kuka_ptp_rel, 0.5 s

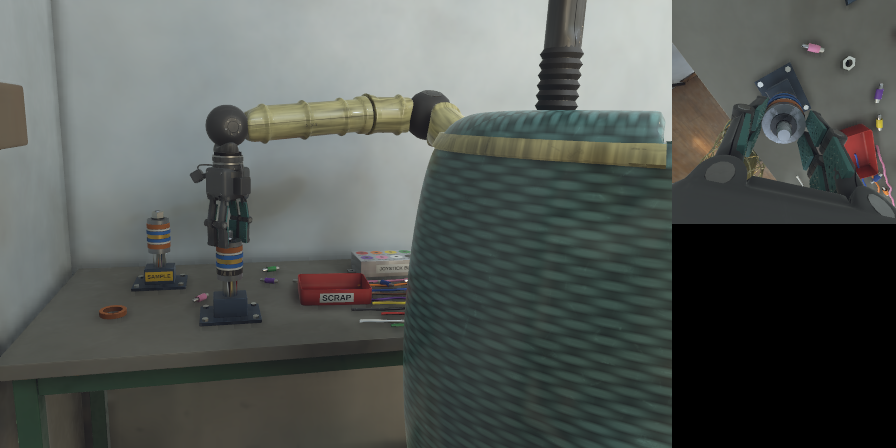R joints 117 44 70 108 108 84 -121, 705 -166 180, 0 0 -100, 1 -100 0, 52. Torso joints 608. Base. Camera -58 634 433, 52 -83 -20, -85 -53 3

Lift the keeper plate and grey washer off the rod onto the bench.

PTP_REL {A1 1.46, A2 -0.19, A3 1.31, A4 -1.00, A5 1.72, A6 2.19, A7 -0.47}
GRIP(45.7)
